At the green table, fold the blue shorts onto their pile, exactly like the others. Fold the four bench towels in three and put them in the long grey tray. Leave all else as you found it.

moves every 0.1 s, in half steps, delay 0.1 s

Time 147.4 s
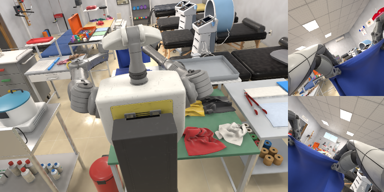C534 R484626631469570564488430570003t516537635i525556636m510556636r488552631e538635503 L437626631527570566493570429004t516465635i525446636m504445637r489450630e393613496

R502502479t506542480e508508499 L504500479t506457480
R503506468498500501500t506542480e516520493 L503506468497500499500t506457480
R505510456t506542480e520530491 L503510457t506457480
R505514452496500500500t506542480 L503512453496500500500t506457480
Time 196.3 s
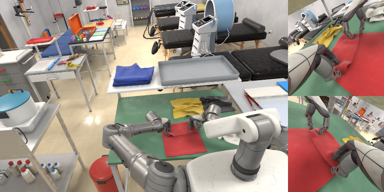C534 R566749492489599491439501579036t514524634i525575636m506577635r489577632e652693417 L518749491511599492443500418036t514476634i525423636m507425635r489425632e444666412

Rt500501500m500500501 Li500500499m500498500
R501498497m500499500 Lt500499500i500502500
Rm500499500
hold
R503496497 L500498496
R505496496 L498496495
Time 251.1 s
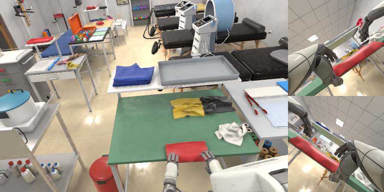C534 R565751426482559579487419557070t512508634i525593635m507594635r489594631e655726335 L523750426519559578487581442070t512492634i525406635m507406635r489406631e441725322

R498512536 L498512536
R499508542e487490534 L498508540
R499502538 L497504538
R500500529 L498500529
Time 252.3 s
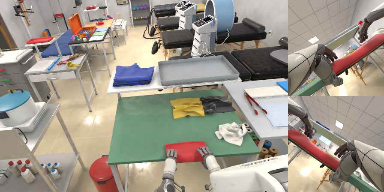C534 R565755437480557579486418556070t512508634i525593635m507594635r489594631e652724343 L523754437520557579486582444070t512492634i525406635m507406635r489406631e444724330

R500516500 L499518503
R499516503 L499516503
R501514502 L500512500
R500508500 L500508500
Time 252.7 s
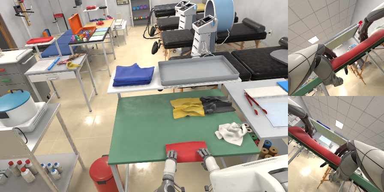C534 R565758438480557580486418556070t512508634i525594635m507594635r489594631e650724343 L522758438520557579486582444070t512492634i525406635m507406635r489406631e445724331

R500504500
Ri499499501m500499500 L500502500
Rm500498500 Li500501501m500501500
hold
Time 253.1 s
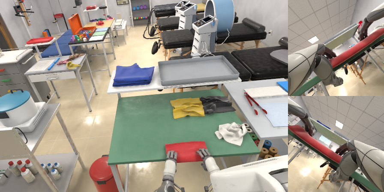C534 R565759438480557580486418555071t512508634i525595636m507595635r489595631e650724343 L522759438520557580486582445071t512492634i525405636m507405635r489405631e446724331

Ri500498500
R501502497 L501500497i500502500
R502502495i500498500m500497500 L502500495m500502500r500501500
R500502491i500497500 L500500491
R501502487r500499500 L501502487i500502500
R502502484i500496500m500496500 L502502484
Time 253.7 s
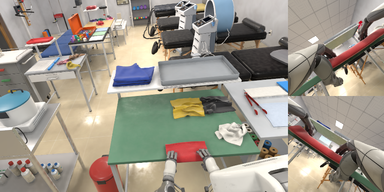C534 R564759437480557580486418555071t512508634i525595635m507595635r489595631e650725342 L522759437520557580486582444070t512492634i525405636m507405635r489405631e445724330

R502502484 L501500482i500503500
R501502487i500496500r500498500 L501500487m500503500
R500502489i500495500m499495500 L500502489i500503499
R501502493
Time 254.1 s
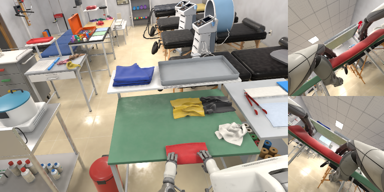C534 R565759434480557580486418555071t512508634i525595635m507595635r489595631e651725341 L523759434520557580486582444070t512492634i525406636m507406635r489405631e445725329

Li500503500
Lr500502500
Rm500495499
Lm500503499
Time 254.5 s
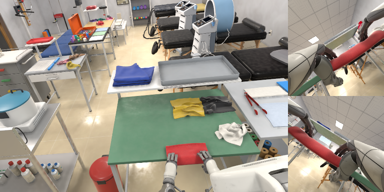C534 R565759434480557580486418555070t512508634i525594635m506595636r489594631e651725340 L523759434520557580486582445070t512492634i525406635m507406635r489406631e445725328

R502500499 L501498497e496496506
R502496499i499495500 L501494497
R502492499500500500500m500495500 L500492500500500500500m499503500
R500490500 L500488500
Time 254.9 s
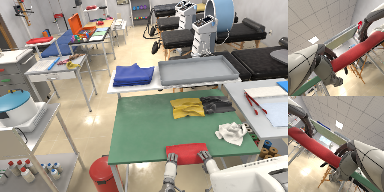C534 R565759434480557580486418555068t512508634i525592635m506593635r489594631e652725340 L523758434520557580486582444069t512492634i525407635m507407635r489407631e444724329

R499490503504500500500i500498500 L502488504504500500500
R497490508507500501500m501499500r500501500 L503490507507500501500r500499500
R497492517509500500500i500501500 L505492515509500500500i500498500m501498500
R495494524509500500500i500503500m500503500 L506494524509500500500
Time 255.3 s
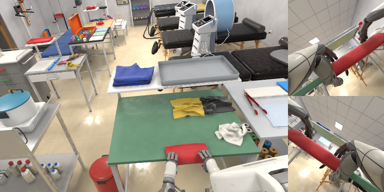C534 R564757435480554582486416552066t512508634i524590635m507590635r489594631e651725342 L523756435520555581486584447067t512492634i525409635m506409635r489407631e445724331

R495496524507500501500m500504500 L506498524507500501500
R497498519504500500500i500502500 L506498519504500500500
R499496512 L505496511
L502496504502500499500
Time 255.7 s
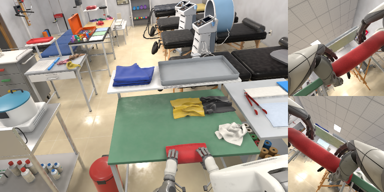C534 R564756440480550584486414548069t512508634i524593635m507593635r489594631e648724345 L524756440520551584486586451069t512492634i525407635m507407635r489406631e447724335

hold
hold
R500498496i500499500m500499500r500499500 L500498496t500499500i500501500m500501500r500501500
R500496496t501504500i500496500m500496500r500496500 L499496494t501495500i500504500m500504500r500504500
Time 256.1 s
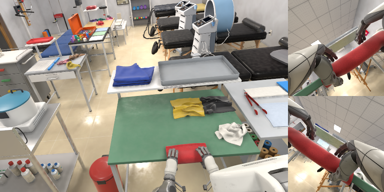C534 R563756440480550584486414549069t512508634i524593635m507593635r489594631e648724345 L524756440520550584486586452069t512492634i525407635m507407635r489406631e447724335

R502494495i500495500m500495500r500495500 L499494494i500505500m500505500r500505500
R502494495t501504500i500495500m500495500r500495500 L499494494t501495500i500505500m500505500r500505500
R501494493t501504500i500495500m500495500r500495500 L499494494t501496500i500505500m500505500r500505500
R501494493t501504500i500495500m500495500r500495500e502496505 L499494494t501496500i500505500m500504500r500505500
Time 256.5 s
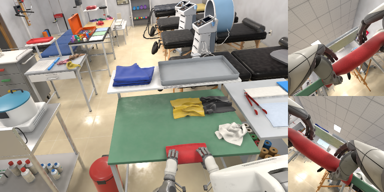C534 R564755439480550584486414549058t512513634i524586635m507587635r489588631e649724344 L524755439520550584486586452056t513486634i525413635m507414635r489413631e446724334

R502494495t501504500i500495500m500495500r500495500 L500494496t501496500i500505500m500504500r500505500
R500492496t501504500i500495500m500495500r500495500 L500494496t501496500i500505500m500504500r500505500
R502494495t501504500i500495500m500495500r500495500 L499494494t501496500i500505500m500504500r500505500
R502494495t501504500i500495500m500495500r500495500 L499494494t501496500i500505500m500504500r500505500
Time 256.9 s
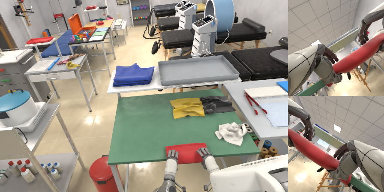C534 R564754438480551584486414549046t513518634i524580635m507580635r489581631e650724345 L524754438520550584486586452046t513481634i525420635m507419635r489419631e446724333

R502494495t501504500i500495500m500495500r500495500 L498494495t501496500i500505500m500504500r500505500
R500494496t501504500i500495500m500495500r500495500 L498494495t501496500i500505500m500504500r500505500
R500494496t501504500i500495500m500495500r500495500 L499494494i500505500m500504500r500505500
R502496495t501504500i500495500m500495500r500495500 Lt500497500i500505500m500504500r500505500
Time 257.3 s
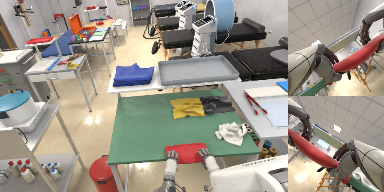C534 R564753438480550584486414549035t514523634i524573635m507574635r489574631e651724344 L524753437520550584486586452035t514477634i525426635m507424635r489426631e445724332

R502496495t501504500i500495500m500495500r500495500 L498496496t501497500i500505500m500504500r500505500
R500496496t501504500i500495500m500495500r500495500 L498498496t501496500i500505500m500504500r500505500
R500498496t501504500i500495500m500495500r500495500 L499498494i500505500m500504500r500505500
R502498495t501504500i500495500m500495500r500495500 Lt501496501i500505500m500504501r500505500
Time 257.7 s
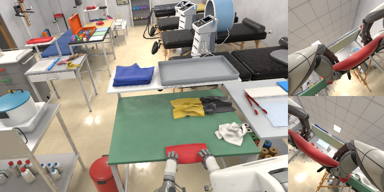C534 R564753437480550584486414549024t515527634i524568636m507568635r489568631e651724344 L524753437520550584486586452026t515473634i525432636m506429635r489432631e445724332

R502498495t501504500i500494500m500495500r500495500 L498496496i500506500m500504501r500505500
R502498495t501504500i500494499m500494499r500495500 L498496496t501495500i500506500m500505500r500505500
R502498495t501505500i500493499m500494499r500494500 L498498495t501494500i500507500m500506500r500506500
R502498495t501505500i500493499m500494499r500494500 L499498494t501494500i500508499m500506500r500506500
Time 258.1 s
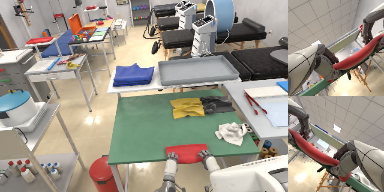C534 R564753436480550584486414548016t515531634i525563636m507564636r489562632e652724343 L523753436520550584486586452016t515468635i525437637m507435636r489438632e444723331

R502498495t501505500i500493499m499494499r500494499 L499498494t501494500i499509499m500506500r500507499
Rt501506500i499492499m499493499r500493499 Lt501493499i499510498m500507499r500507499
Rt501507500i499497499m500493499r500493499 Lt501494499i499505498m500507499r500507499
R501502497t501504499i499495498m500497498 L499500498t501496499m500507499r500507499
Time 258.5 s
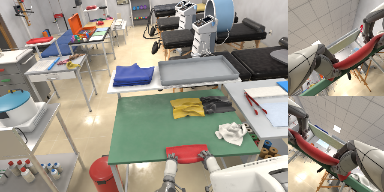C534 R565752436480550584486413548012t515532635i525561637m507561637r489558633e652724343 L523752436520550584486587452011t515468635i526441637m507440637r489443633e444723331

Rt502519494i498487495m499492496r500493499 Lm500508499
Rt504532488i496479492m499488494r500493497 Lt502487497i498510497m499505497r500505498
Rt505540482i494475489m499485493r500490496 Lt503473491i496517494m499508495r500507497
Rt505538482 Lt505461483i494523490m499512492r500508496
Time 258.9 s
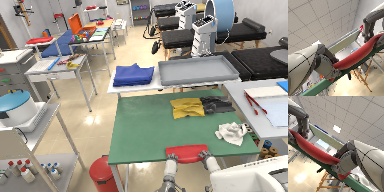C534 R564752436480550584486413548007t516536634i526559636m507561637r488557633e652724343 L523752436520550584486587452008t516466635i526442637m507441637r488444633e444723331

Rt505537482 Lt505459482i494524489m499513493r500509496
Rt505537483 Lt505461482
Rt505537483m499485493 Lt505461482
Rt505537482i493476489 Lt505461482i493524489m499514493
R501502497t505537482m499484492 L499500498498500501500t505461482
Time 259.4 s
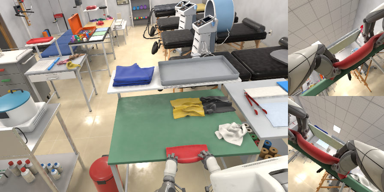C534 R564752436480550584486413548007t516537634i527559636m506561637r488557633e652724343 L523752436520550584486587452006t516464635i526443637m506442636r488446632e444723331

R502496499496500500500t505538482 L499494498496500500500t505460482i493525489
R502486499494500501500t505538483r501491496 L500486500493500499500t505460482r501507497
R503472501491502500500t505538482i494475489 L500474500491500500500t505459481m501514493
R503462503488502499500t505538482r501492496 L499462503489500500500t505459481
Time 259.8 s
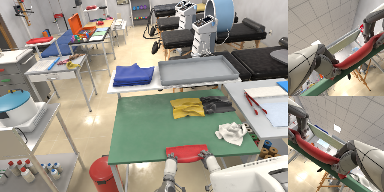C534 R564750436480552583486415550007t516537634i526559637m506560637r488554632e653723342 L523750436520553583486585449005t516465635i526445636m505443636r488450631e443723330

R502454505488500499500t505539482 L499452507487500501500t505459481
R500448515486500498500t505539482m500485493e509486516 L498446516486498502500t506458481
R500440529486500498500t505539482e505480531 L497440528486498504500t506458481i493523489e493482529
R500436539485502496500t505540482m499485493e502472543 L497436538485500505500t506458481e490468551
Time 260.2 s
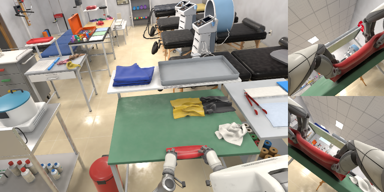C534 R564741438480561577485420559006t516536635i525558637m508559636r489553632e655721345 L523740438520561577486579441005t516465635i526445636m508443636r489452630e442722331

R501432548482502495500t505540482i494475489e499466553 L497432547485500505500t506458481m498514493e487456565
R500432550482500495500t505540481i494475488e499458562 L498432549485500505500t506458481e487446574
R499430553485500496500t505541481m498485493e499452566 L497432552485500507500t506457480
R498430560488500497500t506542481e494444570 L497432558485500507500t506457480
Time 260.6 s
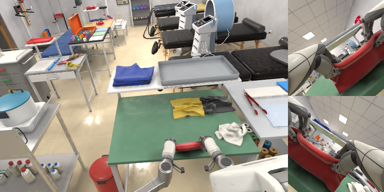C534 R564728448482570569483429568006t516535635i526556636m507558636r489552631e655713357 L523727448518570569483572432004t516465635i527446636m510444636r489452630e439711346

R499428566487500495500t506542481e492438571 L494428566486498504500t506457480
R500428570487500495500t506542481e489432573 L496428570486498504500t506457480
R499430572488502497500t506542481e485430570 L495430572487500506500t506457480
R499432572490502498500t506542481 L495432572491500504500t506457480
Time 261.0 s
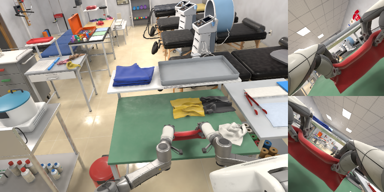C534 R563714462484577562481436575007t516534635i526556636m507558637r489552631e653700371 L522714462516577562482564425004t516465635i527446636m510444636r489453630e439696362

R499432572494500496500t506542481 L495434572495500502500t506457480
R501436572497500497500t506542481 L495436572496500502500t506457480
R501438572497500499500t506542481e475442548 L495438572496500502500t506457480
R500446564497500499500t506542481r500496498e477446541 L495446563t506457480
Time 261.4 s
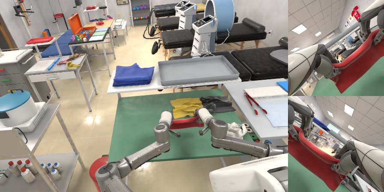C534 R563702478485580558481440578007t516534635i526556636m507558637r489552631e648688382 L522701478515580558480560423004t516465635i527446636m510444636r489453630e443683373

R500456550t506542481e479458531 L496458550498498501500t506457480
R502472530t506543481 L496472530t506457480
R503486512t506543481 Lt506457480
Rt506543481 L496494500501500502500t506457480
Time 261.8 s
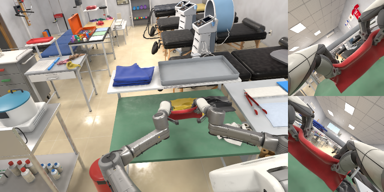C534 R563695487485581557481441578007t516534635i526556636m507558637r489552631e646682386 L522695487515581557481559421004t516466635i527446636m510444636r489453630e445677377

Rt506543481m499485493 Lt506457480
Rt506543481 Lt506457480
R502496499t506543480 L497496499t506457480
R502490499t506543480i493476488e495490504 L497490499t506457480e502486505
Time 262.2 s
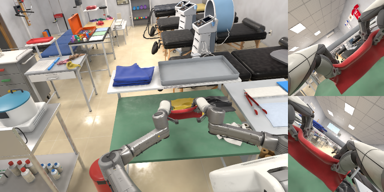C534 R562694487485581557481441578006t516534636i526556636m509557637r489552631e646682386 L522694487515581557480559422004t516466635i527446636m510444636r489453630e445677377

R504480498t506543480e496480502 L497480499t506457480e502476504
R504470498t506543480e496470502 L497470499t506457480m496514493e503470503
R503460497t506543480e495462502 L497462497t506457480e505464502
R501452497t506543480e495454504 L497452497t506456480e503456503
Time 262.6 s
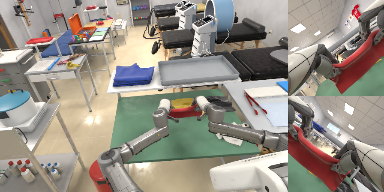C534 R563690487485581557481441578006t516534635i526556636m509557637r489552631e646676386 L522690487515581557480559422004t516466635i527446636m510444636r489453630e445671377

R502444499499500498500t506543480e495450504 L497444499t506456480e502450505
R502448499t506543480e495452504 L497448499t506456480e502452505
R502450499t506543480e497454503 L497452499t506456480e503454503
R504454498t506543480e496456502 L497456497t506456480e503456503
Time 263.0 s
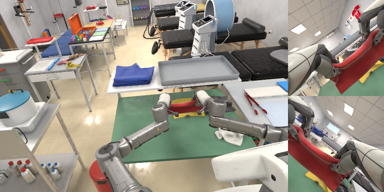C534 R562680487485581557481441579006t516534635i526556636m509557637r489552631e646666387 L522679487515581557480559422004t516465635i527446636m510444636r489453630e445661377

R504454498t506543480e496456502 L497454497t506456480e503456503
R503458497t506543480e496458502 L497458497t506456480e505458502
R503456497t506543480e496456502 L497456499t506456480e505458502
R504454498t506543480e496454502 L497454499t506456480e506456504
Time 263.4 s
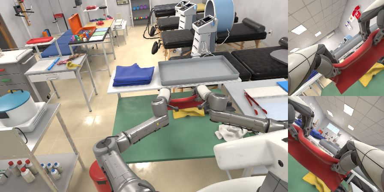C534 R562670487485581557481441579006t516534635i526556636m509557637r489552631e646657386 L521670487515581557480559422004t516465636i527446636m510444636r489453630e445652377

R504452498t506543480e496454502 L497454499t506456480e503456503
R502452499t506543480e497454503 L497454497t506456480e503456503
R502456499t506543480e496456502 L497456497t506456480e503458503
R503456497t506543480e496458502 L497456497t506456480e505458502
